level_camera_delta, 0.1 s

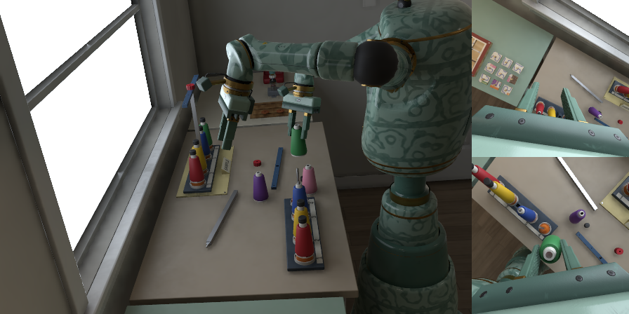R 117 700 1513, -21 95 -24, -77 -1 63, 38. L -84 524 1137, -33 94 -7, -20 0 98, 44. Base. Camera 936, -5 45 89, 99 11 0

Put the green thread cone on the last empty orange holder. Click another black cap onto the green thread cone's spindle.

R493501455498490501497 L500500500 B500500500
